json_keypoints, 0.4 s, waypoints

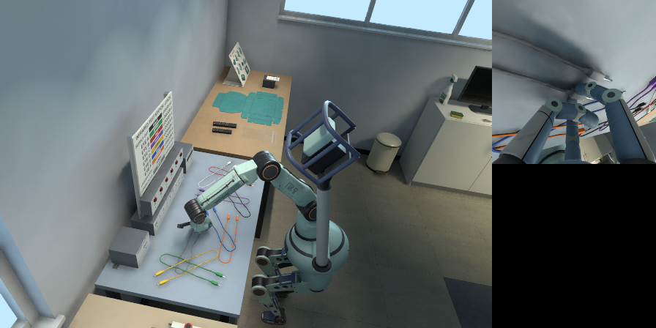R 464 155 13, -3 -41 -91, -6 -91 41, 19, tips 0 26 108, 13 4 145, -12 2 144. Base. Camera 212 1174 1236, 6 -79 -61, -98 -16 10
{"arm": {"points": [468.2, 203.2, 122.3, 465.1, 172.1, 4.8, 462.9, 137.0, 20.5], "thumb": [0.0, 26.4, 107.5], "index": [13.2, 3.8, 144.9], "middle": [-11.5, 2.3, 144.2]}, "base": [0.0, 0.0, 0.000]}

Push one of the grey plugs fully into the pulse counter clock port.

{"arm": {"points": [466.3, 200.5, 145.3, 462.4, 162.8, 30.8, 460.9, 141.0, 40.5], "thumb": [0.0, 26.3, 105.5], "index": [0.3, 0.7, 138.9], "middle": [2.5, 1.0, 137.1]}, "base": [-0.4, 0.0, 0.000]}
